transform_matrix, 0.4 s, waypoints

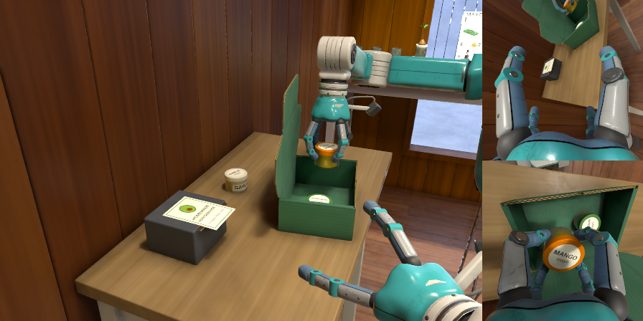R 471 -92 116, 4 20 -98, 85 51 14, 48, tips 0 -33 122, 31 0 123, 0 28 122, -30 0 123. L 452 354 170, 39 -87 -30, -92 -35 -17, 126, tips 0 73 123, 73 0 123, 0 -73 123, -73 0 123. Base. Camera 537 741 486, 13 -90 -42, -99 -14 -2
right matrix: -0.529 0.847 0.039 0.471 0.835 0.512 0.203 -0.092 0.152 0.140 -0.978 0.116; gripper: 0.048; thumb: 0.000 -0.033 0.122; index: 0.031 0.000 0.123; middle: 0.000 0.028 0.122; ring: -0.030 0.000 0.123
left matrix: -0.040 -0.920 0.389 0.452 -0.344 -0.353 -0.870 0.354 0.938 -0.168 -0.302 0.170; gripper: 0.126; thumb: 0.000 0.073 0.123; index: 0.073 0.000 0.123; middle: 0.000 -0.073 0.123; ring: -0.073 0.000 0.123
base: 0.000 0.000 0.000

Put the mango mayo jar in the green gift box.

right matrix: -0.533 0.844 0.048 0.478 0.833 0.514 0.205 -0.083 0.148 0.150 -0.978 0.085; gripper: 0.033; thumb: 0.000 -0.016 0.117; index: 0.006 0.000 0.113; middle: 0.000 0.005 0.113; ring: -0.006 0.000 0.113
left matrix: -0.041 -0.920 0.389 0.452 -0.344 -0.353 -0.870 0.354 0.938 -0.169 -0.302 0.170
